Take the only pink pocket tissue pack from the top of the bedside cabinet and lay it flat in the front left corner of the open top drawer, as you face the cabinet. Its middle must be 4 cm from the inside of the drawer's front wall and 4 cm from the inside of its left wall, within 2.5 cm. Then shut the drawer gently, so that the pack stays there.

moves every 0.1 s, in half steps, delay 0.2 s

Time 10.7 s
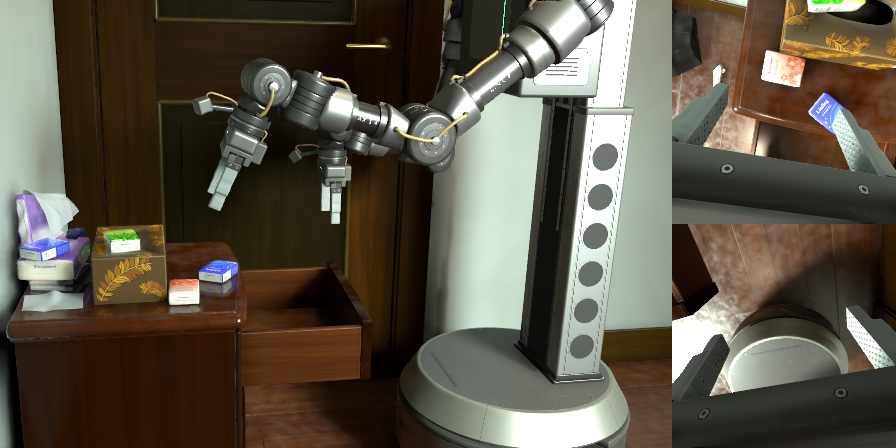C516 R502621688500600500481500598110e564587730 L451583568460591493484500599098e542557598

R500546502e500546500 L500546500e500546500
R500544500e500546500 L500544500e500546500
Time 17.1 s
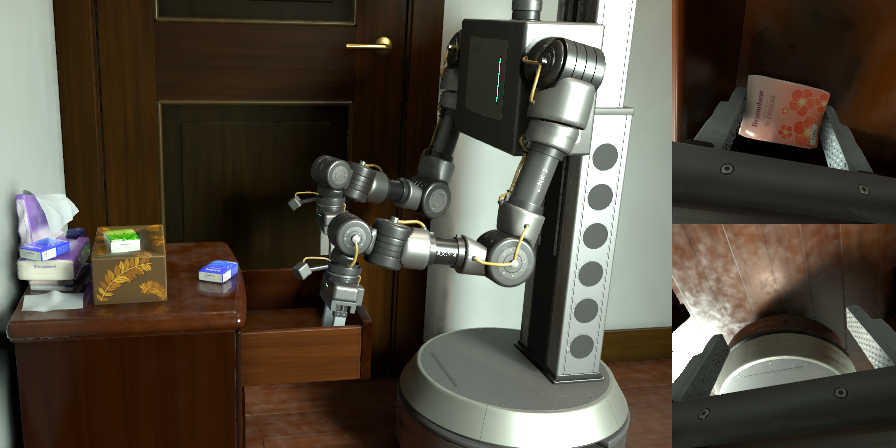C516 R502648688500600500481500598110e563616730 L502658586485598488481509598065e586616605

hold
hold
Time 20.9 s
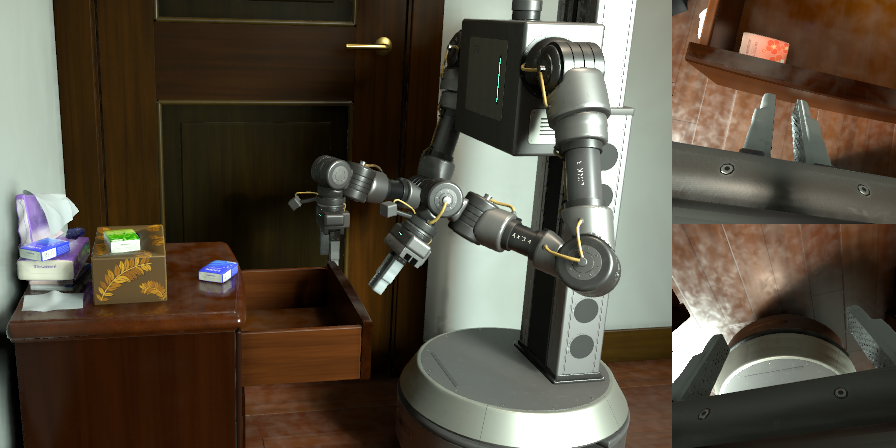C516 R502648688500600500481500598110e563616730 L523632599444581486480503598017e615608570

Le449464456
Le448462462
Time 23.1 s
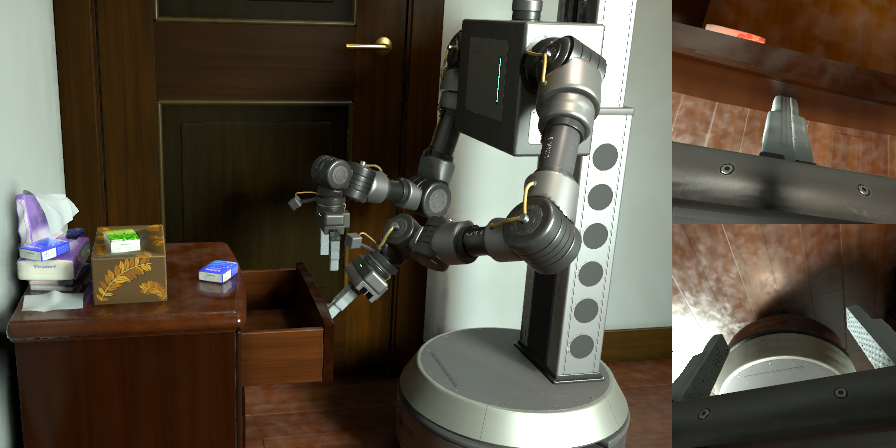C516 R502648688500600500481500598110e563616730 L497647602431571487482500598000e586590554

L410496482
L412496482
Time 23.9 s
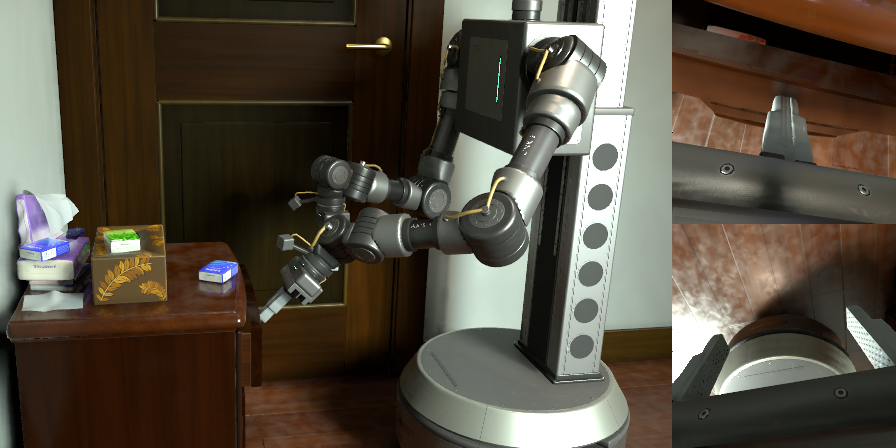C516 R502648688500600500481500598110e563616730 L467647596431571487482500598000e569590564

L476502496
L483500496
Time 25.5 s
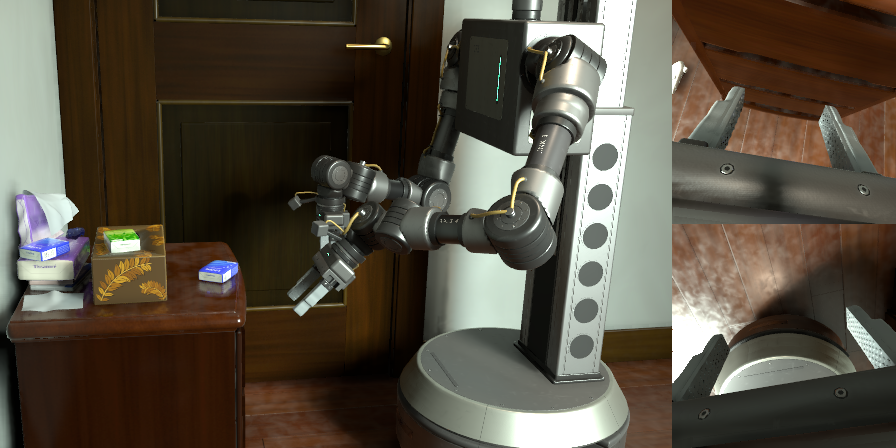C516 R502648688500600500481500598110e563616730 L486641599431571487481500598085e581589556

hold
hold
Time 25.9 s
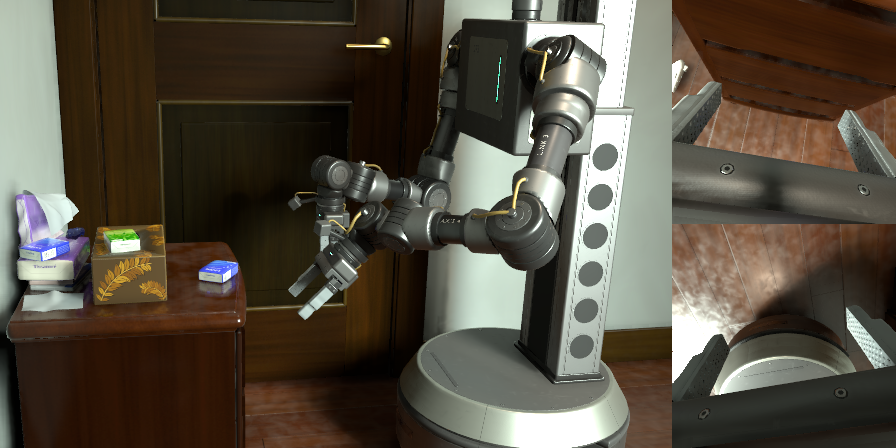C516 R502648688500600500481500598110e563616730 L486641599430571487481500598110e581589555

hold
hold
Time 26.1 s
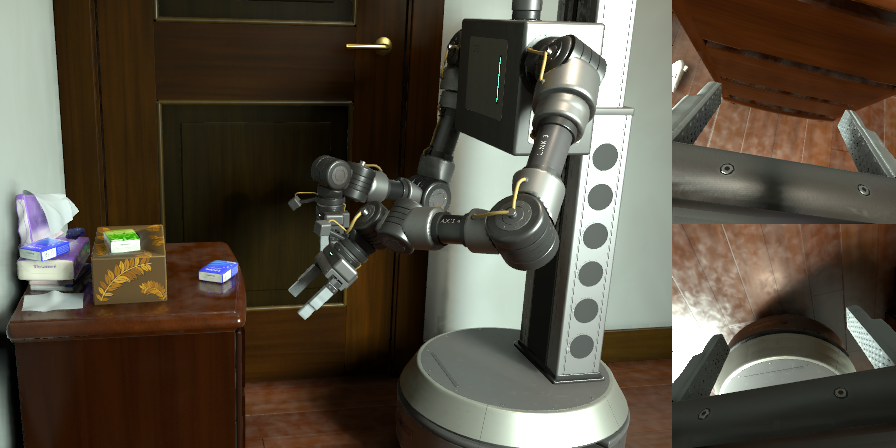C516 R502648688500600500481500598110e563616730 L486641599430571487481500598110e581589555

hold
hold
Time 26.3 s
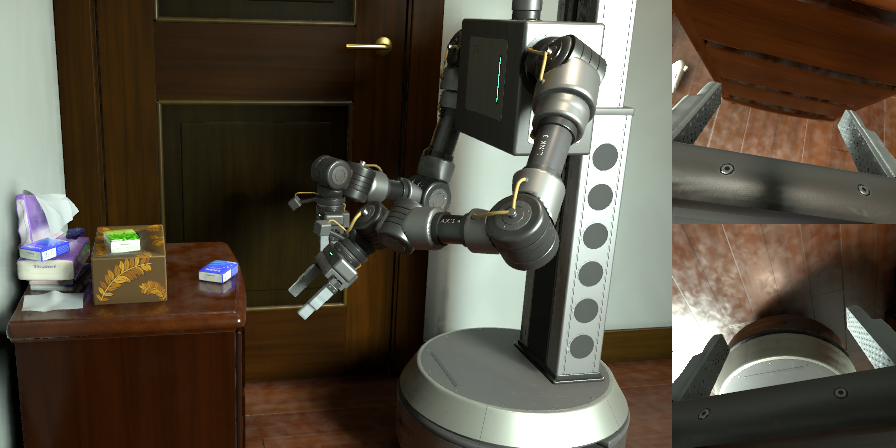C516 R502648689500600500481500598110e563616730 L486641599430571487481500598110e581589555

hold
hold
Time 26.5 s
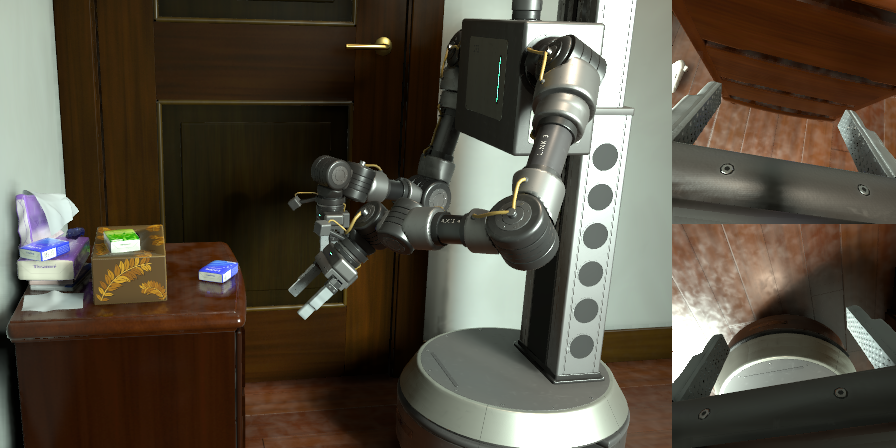C516 R502648689500600500481500598110e563616730 L486641599430571487481500598110e581589555

done
